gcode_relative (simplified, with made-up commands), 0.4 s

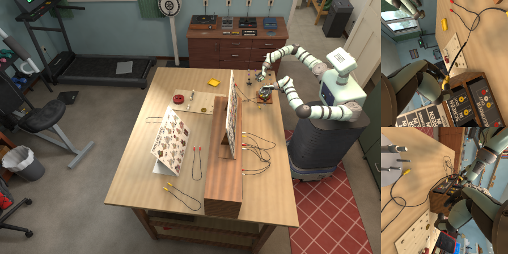R 581 -276 217, 70 -2 -71, 3 100 0, 10, tips 15 23 91, 14 55 92, 6 36 62. L 597 -64 225, 64 50 -59, -61 79 0, 3, tips 15 -28 90, 16 -49 91, 5 -38 53. Base. Camera 1112 1221 1413, 2 -65 -76, -100 4 -6

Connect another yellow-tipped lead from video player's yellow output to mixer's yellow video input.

T2 G91 G1 X7.6 Y-17.5 Z61.4 A7.6 B-9.8 C-8.6 S0.0
